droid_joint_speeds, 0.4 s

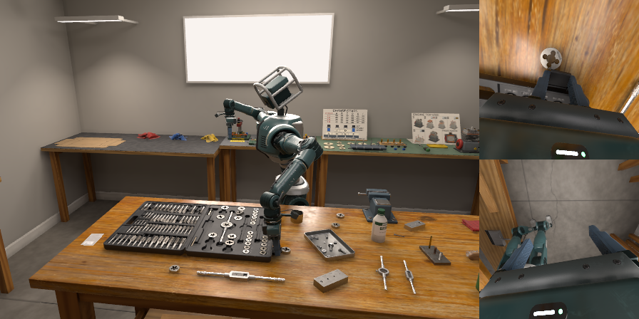R joints 136 88 -111 126 107 -109 41, 301 -368 241, 0 1 -100, 0 -100 -1, 110. L joints 46 106 -84 74 106 -65 -47, 165 717 22, -15 4 -99, 22 98 0, 36. Torso joints 453. Base. Camera 397 1893 756, -7 -95 -29, -100 7 -1

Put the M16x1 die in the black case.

[0.00, 0.00, 0.00, 0.00, 0.00, 0.00, 0.00, 0.00, -0.15, -0.31, 0.35, -0.15, -0.59, -0.63, 0.32, 0.71, 0.000, 0.000, 0.000, 0.000]
